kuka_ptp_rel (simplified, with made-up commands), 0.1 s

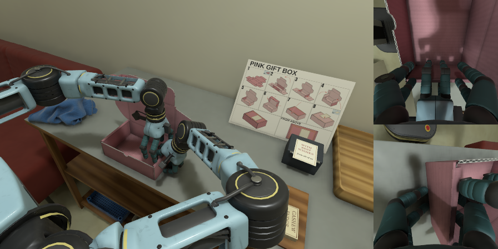R joints 98 46 -113 100 113 -52 -46, 477 -102 22, 1 46 -89, 2 89 46, 26, tips 19 -22 129, 19 20 130, -19 21 130, -19 -21 129. L joints 94 -2 -92 67 95 -88 -110, 478 -81 87, 0 -2 -100, 100 1 0, 80, tips 19 48 131, 19 -48 131, -19 -48 131, -19 48 132. Torso joints 603. Base. Camera 63 -389 614, 70 34 -63, 48 -88 5

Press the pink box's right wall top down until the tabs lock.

R: PTP_REL {A1 -0.02, A2 -0.02, A3 0.01, A4 -0.05, A5 0.02, A6 -0.02, A7 -0.03}
R: GRIP(39.3)
R: SET_thumb({thumb_x 0.0, thumb_y -2.4, thumb_z 0.1})
L: PTP_REL {A1 -0.01, A2 -0.02, A3 0.00, A4 -0.06, A5 0.00, A6 0.00, A7 -0.04}
L: GRIP(80.2)
